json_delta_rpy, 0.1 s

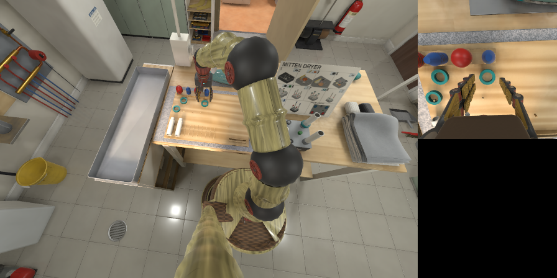R 620 261 69, -1 -1 -100, -5 -100 1, 63. Base. Camera 37 200 796, 38 2 -92, 6 -100 0

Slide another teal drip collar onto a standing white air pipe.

{}
